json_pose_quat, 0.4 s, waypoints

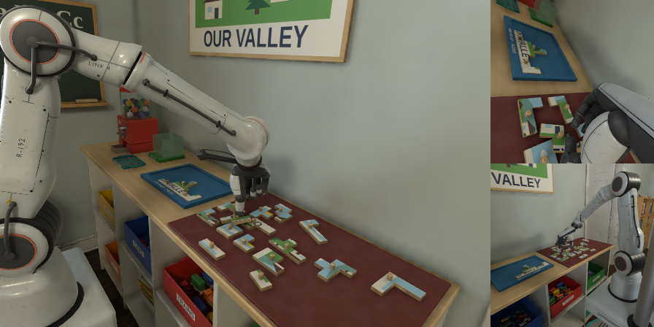R 573 -49 53, 0 0 -100, 72 69 -1, 8, tips 24 46 154, 25 88 156, 9 62 106, -14 57 94, -30 56 84. Base. Camera 50 -639 479, 63 70 -33, 75 -65 5
{"arm": {"position": [0.573, -0.049, 0.053], "rotation": [0.001, -0.394, -0.919, 0.003], "gripper": 0.008, "thumb": [0.024, 0.046, 0.154], "index": [0.025, 0.088, 0.156], "middle": [0.009, 0.062, 0.106], "ring": [-0.014, 0.057, 0.094], "little": [-0.030, 0.056, 0.084]}, "base": [0.000, 0.000, 0.000]}

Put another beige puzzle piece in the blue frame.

{"arm": {"position": [0.565, -0.040, 0.053], "rotation": [-0.042, -0.328, -0.942, 0.057], "index": [0.024, 0.088, 0.156]}}
